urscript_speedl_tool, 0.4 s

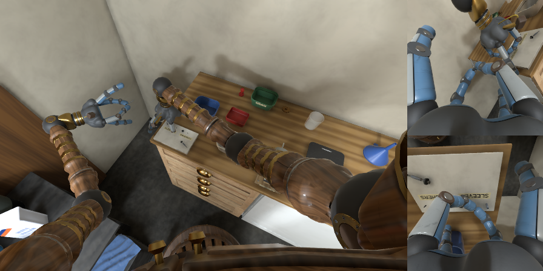R -168 883 599, 0 100 0, -29 0 96, 1, tips 0 -10 162, 115 0 177, 0 11 162, -121 0 176. L -359 715 595, 85 16 50, 51 -1 -86, 6, tips 0 13 179, 116 0 177, 0 -13 178, -116 0 177. Base. Head -13 58. Camera 910, 0 85 52, 100 0 0

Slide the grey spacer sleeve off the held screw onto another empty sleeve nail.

speedl(in_tool([0.000, 0.000, 0.000, 0.00, 0.00, 0.00]), a=5) # right
rq_move(251) # right
set_thumb([0.000, -0.011, 0.005]) # right
set_index([0.000, 0.000, 0.000]) # right
set_middle([0.000, 0.017, 0.010]) # right
set_ring([0.000, 0.000, 0.000]) # right
speedl(in_tool([0.000, 0.000, 0.000, 0.00, 0.00, 0.00]), a=5) # left
rq_move(255) # left
set_thumb([0.000, 0.000, 0.000]) # left
set_index([0.000, 0.000, 0.000]) # left
set_middle([0.000, 0.000, 0.000]) # left
set_ring([0.000, 0.000, 0.000]) # left
set_base([0.000, 0.000, 0.000])
set_head([0.00, 0.00])
